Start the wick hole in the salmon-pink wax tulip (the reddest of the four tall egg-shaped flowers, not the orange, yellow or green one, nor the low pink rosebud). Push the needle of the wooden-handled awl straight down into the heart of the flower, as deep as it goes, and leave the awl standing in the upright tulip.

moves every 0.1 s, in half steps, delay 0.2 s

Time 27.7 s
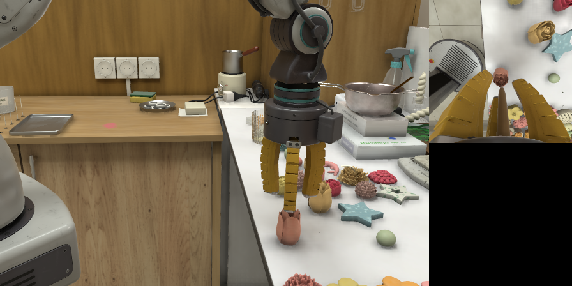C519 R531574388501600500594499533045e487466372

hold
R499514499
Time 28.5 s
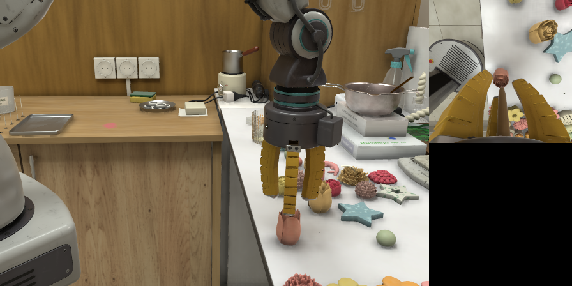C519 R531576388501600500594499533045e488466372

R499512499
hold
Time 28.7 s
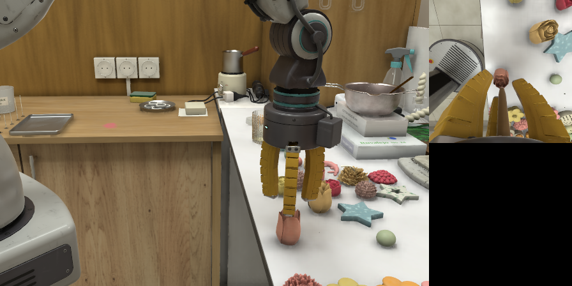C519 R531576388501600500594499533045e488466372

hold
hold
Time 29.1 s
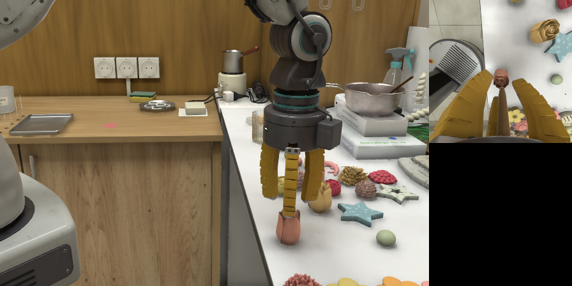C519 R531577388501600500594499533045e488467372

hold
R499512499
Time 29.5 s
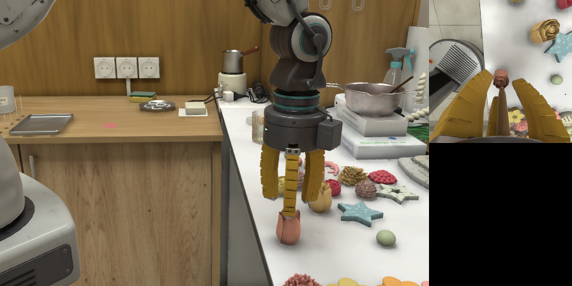C519 R531577388501600500594499533045e488467372

R499512499
R499512499
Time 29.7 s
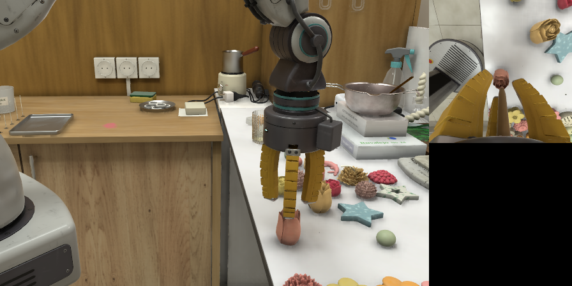C519 R531577388501600500594499533045e488467372

R499512499
R497512500
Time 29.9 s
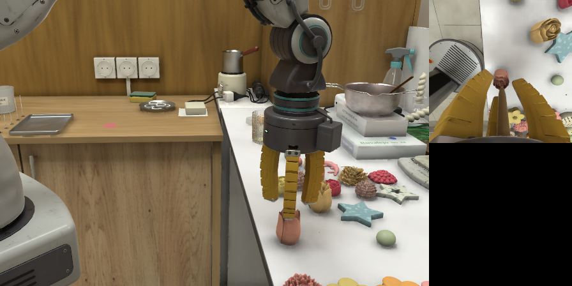C519 R531577388501600500594499533045e488467373

R499512501
R499512499
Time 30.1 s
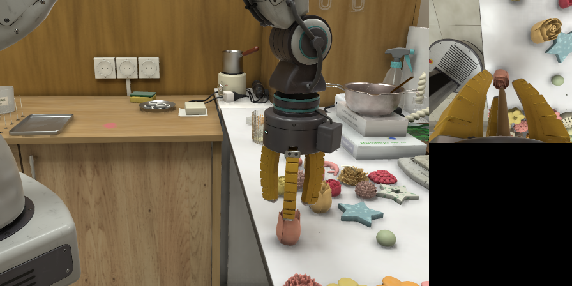C519 R531578388501600500594499533045e489467373

R499512499
R499512499
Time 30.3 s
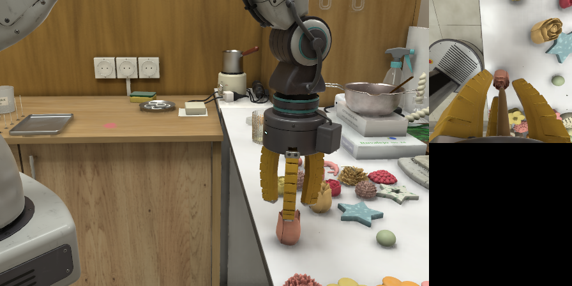C519 R531578388501600500594499533045e489468373

R499512499
R499512499
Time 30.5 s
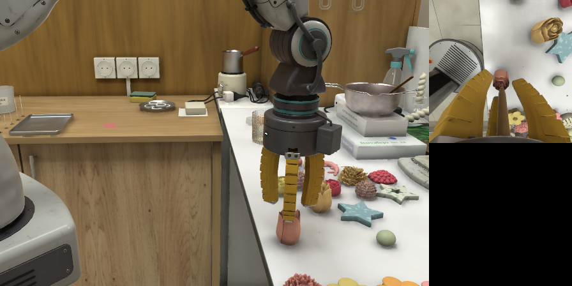C519 R531578388501600500594499533045e489468373

R499512499
R497512500
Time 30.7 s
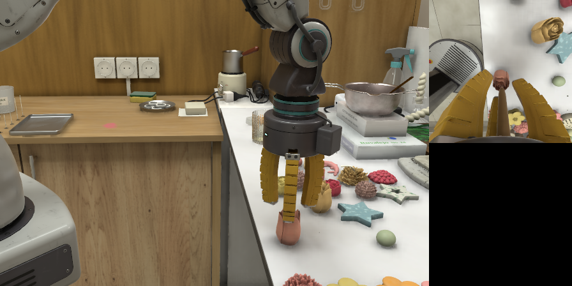C519 R531579388501600500594499533045e489468373

R499512499
R499512499
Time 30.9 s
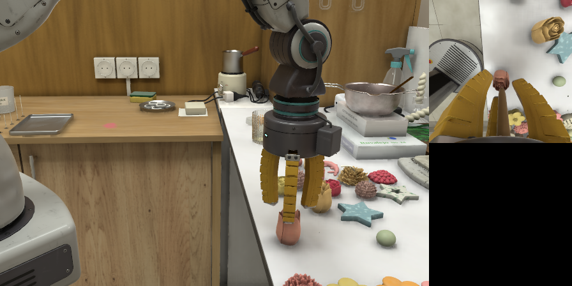C519 R531579388501600500594499533045e489468373

R500512500
R500512500
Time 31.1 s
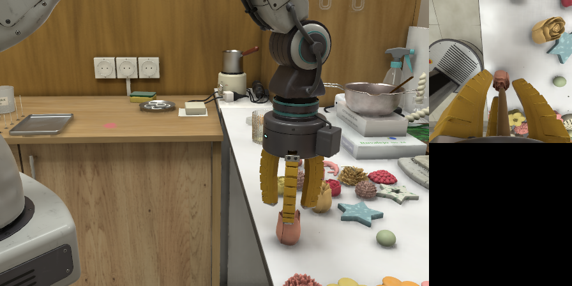C519 R531579388501600500594499533045e489468373

R499512499
R499512499
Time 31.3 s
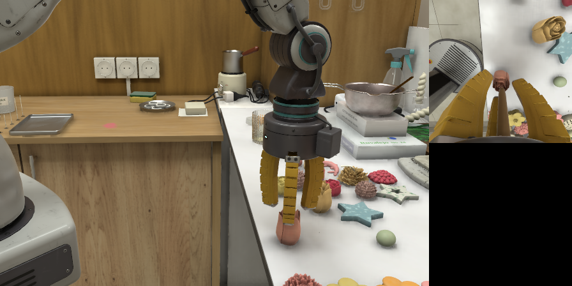C519 R531580388501600500594499533045e490468373

R497512500
R497514500
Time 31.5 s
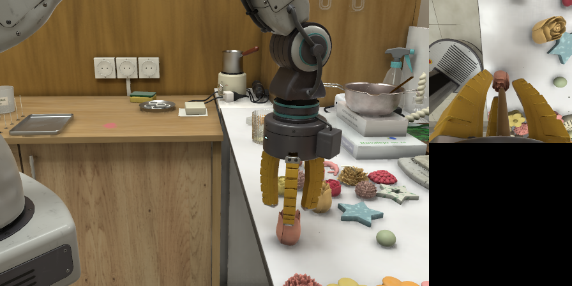C519 R531580388501600500594499533045e490469373

hold
hold
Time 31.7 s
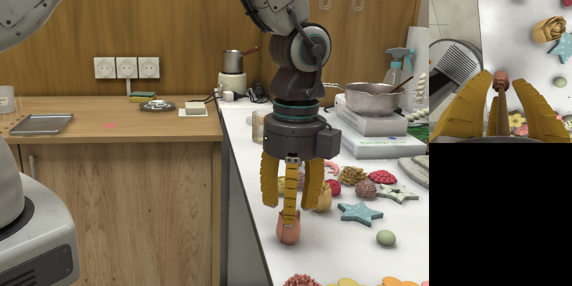C519 R531580388501600500594499533045e490469373

R499492499
R499466499500500503506
R500430500
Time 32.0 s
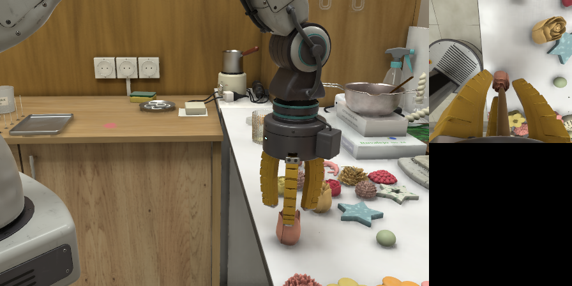C519 R531580388501600500594499533045e489468373

R500404500500500500516
R500392500
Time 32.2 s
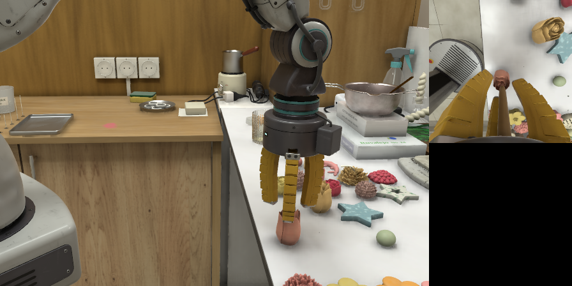C519 R531575388500600500594500533045e486465372

R500394500
R500412500
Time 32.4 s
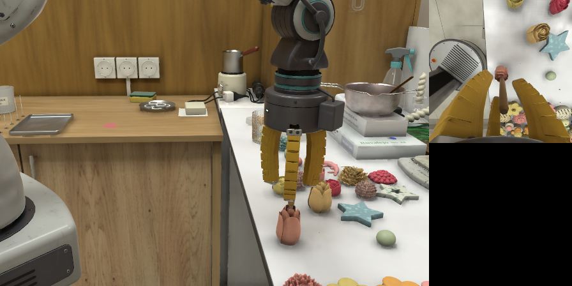C519 R531564388500600500594500533051e481459370

R500434500
R500466500
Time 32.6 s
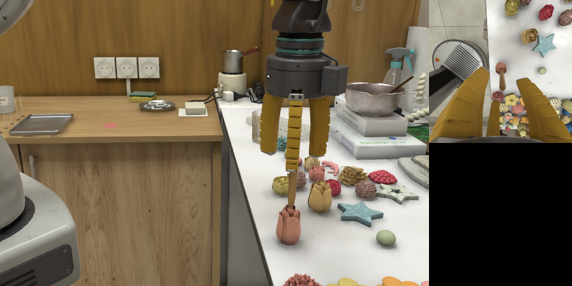C519 R531553388501600500594499533062e476456368

hold
R503500500
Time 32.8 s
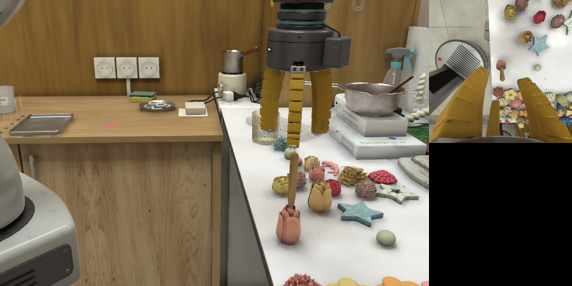C519 R530547388501600500594499533062e475455368

hold
R500500500
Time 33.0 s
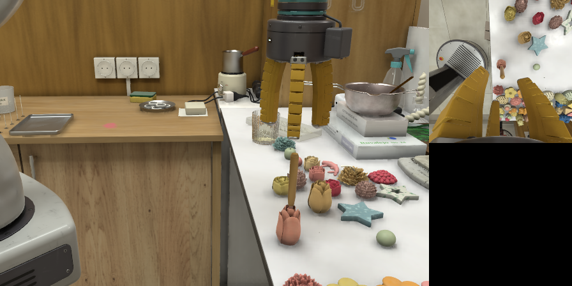C519 R530547388500600500594500533062e475455368

hold
hold
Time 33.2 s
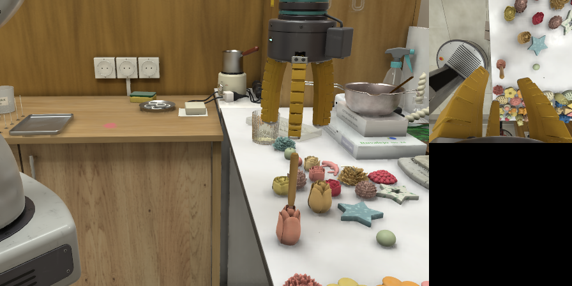C519 R531546388500600500594500533062e475455368

hold
hold
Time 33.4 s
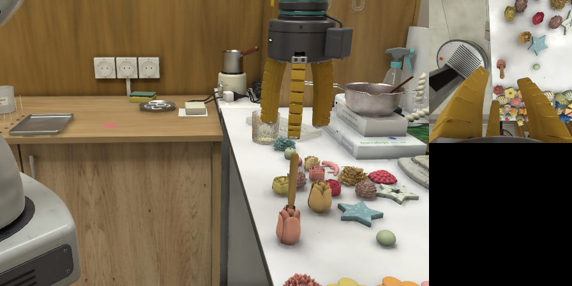C519 R530547388500600500594500533062e475455368

hold
hold
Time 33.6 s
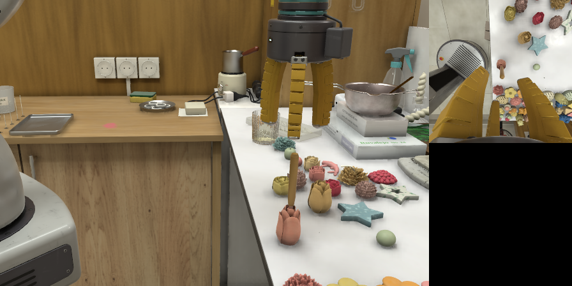C519 R530547388500600500594500533062e475455368

hold
hold
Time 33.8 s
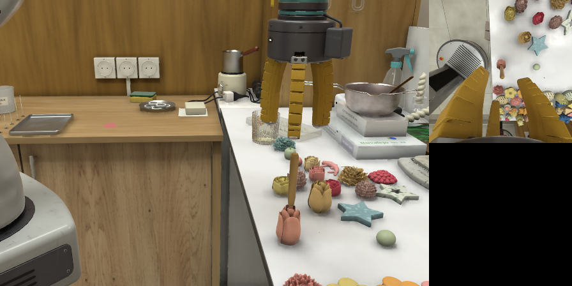C519 R530547388500600500594500533062e475455368

hold
hold
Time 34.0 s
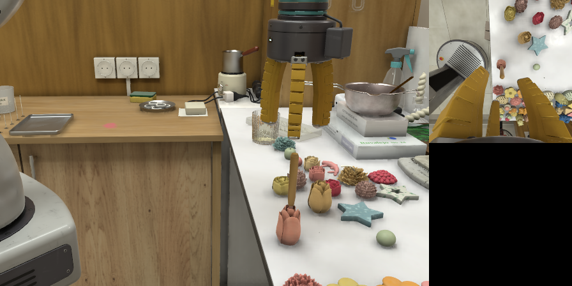C519 R530547388500600500594500533062e475455368

done
